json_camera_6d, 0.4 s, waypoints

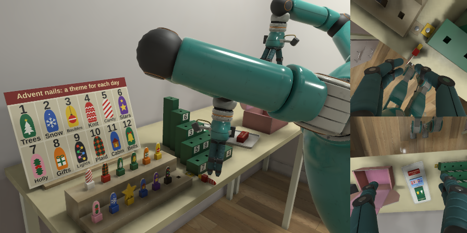R 366 -170 1023, -4 95 32, -70 20 -68, 126, tips 0 -75 146, 12 74 147, -12 74 147. L 117 153 792, -11 98 17, 21 -14 97, 22, tips 0 21 145, 12 -19 146, -12 -18 147. Base. Camera 449, 4 -95 -32
{"right": {"position": [0.366, -0.170, 1.023], "rotation": [0.713, 0.249, -0.656, -0.700, 0.203, -0.684], "gripper": 0.126, "thumb": [0.000, -0.075, 0.146], "index": [0.012, 0.074, 0.147], "middle": [-0.012, 0.074, 0.147]}, "left": {"position": [0.117, 0.153, 0.792], "rotation": [-0.972, -0.142, 0.185, 0.205, -0.145, 0.968], "gripper": 0.022, "thumb": [0.000, 0.021, 0.145], "index": [0.012, -0.019, 0.146], "middle": [-0.012, -0.018, 0.147]}, "base": [0.000, 0.000, 0.000]}

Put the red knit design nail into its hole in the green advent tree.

{"right": {"position": [0.366, -0.170, 1.023], "rotation": [0.713, 0.249, -0.656, -0.700, 0.204, -0.684], "gripper": 0.126, "thumb": [0.000, -0.075, 0.146], "index": [0.012, 0.074, 0.147], "middle": [-0.012, 0.074, 0.147]}, "left": {"position": [0.103, 0.146, 0.802], "rotation": [-0.770, -0.237, 0.592, 0.634, -0.178, 0.753], "gripper": 0.022, "thumb": [0.000, 0.021, 0.146], "index": [0.012, -0.019, 0.147], "middle": [-0.012, -0.018, 0.147]}, "base": [0.000, 0.000, 0.000]}
